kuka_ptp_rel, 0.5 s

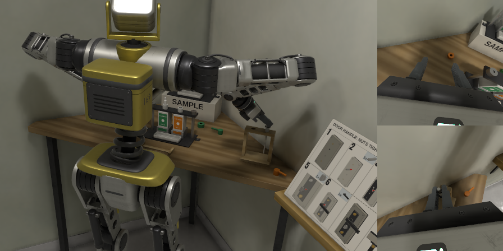R joints 95 62 -128 127 34 -98 -42, 387 -388 171, 36 -67 -64, -88 -47 0, 10. L joints 77 60 -123 134 0 -81 -66, 408 253 138, 77 18 -62, 22 -97 0, 60. Torso joints 472. Base. Camera -1036 -500 848, 85 26 -45, 31 -95 5

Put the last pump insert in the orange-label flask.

R: PTP_REL {A1 11.41, A2 5.74, A3 7.74, A4 6.44, A5 10.05, A6 -7.59, A7 -11.03}
R: GRIP(0.0)
L: PTP_REL {A1 -0.01, A2 -0.06, A3 0.02, A4 -0.08, A5 0.05, A6 0.03, A7 0.00}
